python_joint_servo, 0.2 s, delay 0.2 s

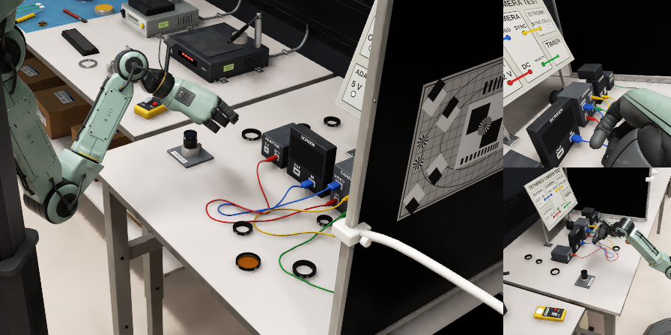R joints 30 10 130 -39 -95 89, 472 -374 199, 60 -38 -71, -54 -84 -1, 27, tips 22 24 129, 22 88 131, 8 52 90, -13 49 80. Torso joints 715. Base. Camera -1091 -648 1098, 83 10 -55, 15 -99 5
arm.servo_j([0.516, 0.167, 2.264, -0.682, -1.656, 1.560])
arm.gripper.move(0.027)
arm.move_thumb(0.022, 0.024, 0.129)
arm.move_index(0.022, 0.088, 0.131)
arm.move_middle(0.008, 0.052, 0.090)
arm.move_ring(-0.013, 0.049, 0.080)
torso.move(0.715)
base.move(0.000, 0.000, 0.000)

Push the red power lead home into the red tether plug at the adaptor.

arm.servo_j([0.515, 0.168, 2.277, -0.679, -1.664, 1.549])
